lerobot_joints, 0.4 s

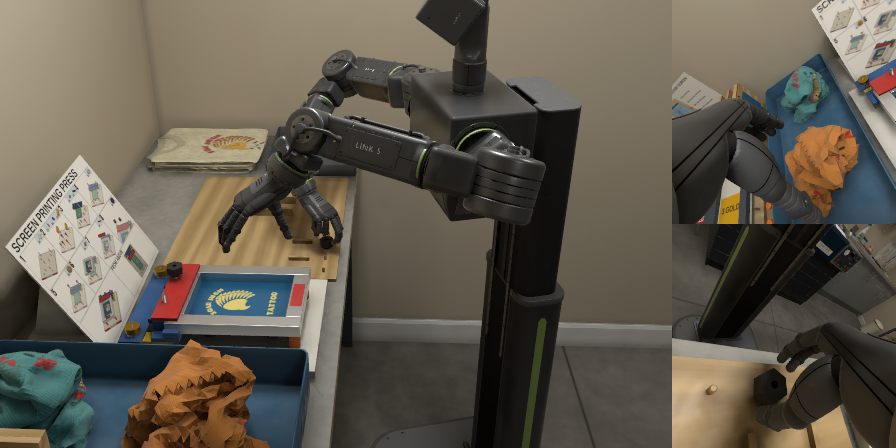R joints 81 70 -116 117 113 -60 -99, 300 -242 42, -1 0 -100, -64 77 0, 48, tips 13 9 105, 20 71 106, 5 69 105, -8 33 56, -18 33 50. L joints 144 65 -127 115 87 -67 48, 501 285 360, 0 0 -100, -100 0 0, 81, tips 13 10 103, 18 -89 104, 3 -90 105, -11 -90 102, -24 -88 86. Torso joints 788. Base. Camera 568 1341 962, -16 -86 -48, -98 19 -2
{"right_j1.pos": 81.3, "right_j2.pos": 70.5, "right_j3.pos": -115.9, "right_j4.pos": 116.9, "right_j5.pos": 112.9, "right_j6.pos": -60.4, "right_j7.pos": -98.8, "right_grip.pos": 60, "right_thumb_x.pos": 13.0, "right_thumb_y.pos": 9.1, "right_thumb_z.pos": 104.5, "right_index_x.pos": 19.7, "right_index_y.pos": 70.9, "right_index_z.pos": 105.7, "right_middle_x.pos": 4.9, "right_middle_y.pos": 68.6, "right_middle_z.pos": 105.1, "right_ring_x.pos": -8.4, "right_ring_y.pos": 33.4, "right_ring_z.pos": 55.6, "right_little_x.pos": -18.3, "right_little_y.pos": 33.3, "right_little_z.pos": 49.8, "left_j1.pos": 143.6, "left_j2.pos": 65.0, "left_j3.pos": -127.0, "left_j4.pos": 115.0, "left_j5.pos": 87.0, "left_j6.pos": -67.3, "left_j7.pos": 48.4, "left_grip.pos": 100, "left_thumb_x.pos": 12.7, "left_thumb_y.pos": 10.3, "left_thumb_z.pos": 103.3, "left_index_x.pos": 17.7, "left_index_y.pos": -89.1, "left_index_z.pos": 104.2, "left_middle_x.pos": 3.3, "left_middle_y.pos": -89.6, "left_middle_z.pos": 105.2, "left_ring_x.pos": -10.5, "left_ring_y.pos": -90.1, "left_ring_z.pos": 102.1, "left_little_x.pos": -23.7, "left_little_y.pos": -87.9, "left_little_z.pos": 85.7, "t1.pos": 788.0, "forward.pos": 0.0, "left.pos": 0.0, "turn_left.pos": 0.0}

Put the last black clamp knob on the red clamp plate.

{"right_j1.pos": 79.8, "right_j2.pos": 69.6, "right_j3.pos": -116.1, "right_j4.pos": 115.7, "right_j5.pos": 112.4, "right_j6.pos": -59.0, "right_j7.pos": -99.6, "right_grip.pos": 43, "right_thumb_x.pos": 12.1, "right_thumb_y.pos": 15.7, "right_thumb_z.pos": 104.5, "right_index_x.pos": 19.7, "right_index_y.pos": 63.5, "right_index_z.pos": 105.7, "right_middle_x.pos": 4.9, "right_middle_y.pos": 60.6, "right_middle_z.pos": 105.1, "right_ring_x.pos": -8.4, "right_ring_y.pos": 33.4, "right_ring_z.pos": 55.5, "right_little_x.pos": -18.0, "right_little_y.pos": 33.4, "right_little_z.pos": 49.3, "left_j1.pos": 143.6, "left_j2.pos": 65.0, "left_j3.pos": -127.0, "left_j4.pos": 115.1, "left_j5.pos": 87.0, "left_j6.pos": -67.3, "left_j7.pos": 48.4, "left_grip.pos": 100, "left_thumb_x.pos": 12.7, "left_thumb_y.pos": 10.3, "left_thumb_z.pos": 103.3, "left_index_x.pos": 17.7, "left_index_y.pos": -89.1, "left_index_z.pos": 104.2, "left_middle_x.pos": 3.3, "left_middle_y.pos": -89.6, "left_middle_z.pos": 105.2, "left_ring_x.pos": -10.5, "left_ring_y.pos": -90.1, "left_ring_z.pos": 102.1, "left_little_x.pos": -23.7, "left_little_y.pos": -87.9, "left_little_z.pos": 85.7, "t1.pos": 788.0, "forward.pos": 0.0, "left.pos": -0.1, "turn_left.pos": 0.0}
